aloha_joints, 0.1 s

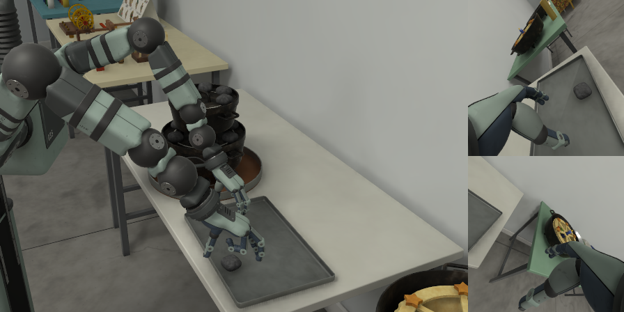R joints 145 29 -2 98 7 -7 -30, 572 -355 1021, 0 -1 -100, 100 0 0, 81, tips 12 -10 103, 20 88 105, 5 89 105, -9 34 56. L joints 119 -10 8 94 -11 11 -21, 553 36 873, 0 0 -100, -83 56 0, 68, tips 12 1 104, 20 -79 105, 5 -80 105, -8 -34 56. Torso joints 757. Base. Camera 594 -1208 1675, -2 89 -46, 100 2 0
[2.075, -0.176, 0.141, 1.641, -0.195, 0.184, -0.367, 0.85, 0.012, 0.001, 0.104, 0.020, -0.079, 0.105, 0.005, -0.080, 0.105, -0.008, -0.034, 0.056, 2.533, 0.508, -0.029, 1.715, 0.127, -0.127, -0.516, 1.00, 0.012, -0.010, 0.103, 0.020, 0.088, 0.105, 0.005, 0.089, 0.105, -0.009, 0.034, 0.056, 0.757, 0.000, 0.000, 0.000]

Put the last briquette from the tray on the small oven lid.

[1.939, -0.210, 0.159, 1.469, -0.233, 0.112, -0.485, 0.85, 0.012, 0.001, 0.104, 0.020, -0.079, 0.105, 0.005, -0.080, 0.105, -0.008, -0.034, 0.056, 2.532, 0.507, -0.028, 1.715, 0.127, -0.127, -0.516, 1.00, 0.012, -0.010, 0.103, 0.020, 0.090, 0.104, 0.005, 0.089, 0.105, -0.009, 0.034, 0.055, 0.757, 0.000, 0.000, 0.000]
